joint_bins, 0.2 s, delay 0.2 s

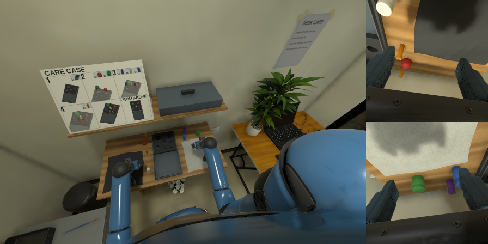R joints 10 -7 109 2 -72 -4, 500 -280 120, 50 -6 -87, 11 99 0, 94. L joints -7 -7 109 -1 -73 2, 500 169 119, 49 -4 -87, 8 100 0, 94. Torso joints 804. Base. Camera 105 -23 905, 61 -20 -77, -32 -95 0

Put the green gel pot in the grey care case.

128 128 128 128 128 128 255 128 128 128 128 129 128 255 128 144 135 122
